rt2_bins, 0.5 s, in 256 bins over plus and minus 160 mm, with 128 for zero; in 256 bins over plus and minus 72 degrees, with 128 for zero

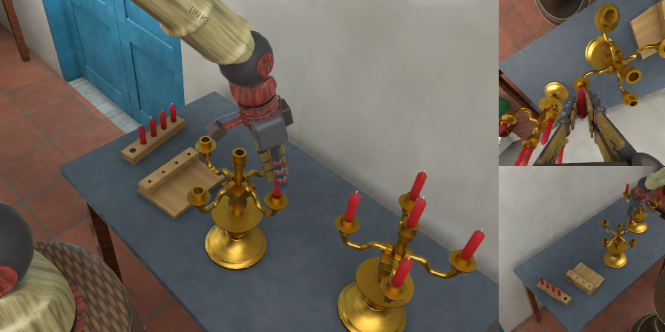R 525 -24 1077, 27 -10 -96, 34 94 0, 16. Base. Camera 64 -450 1700, 48 53 -70, 77 -64 4

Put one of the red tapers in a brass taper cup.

0 128 128 119 128 128 128 255 128 128 128
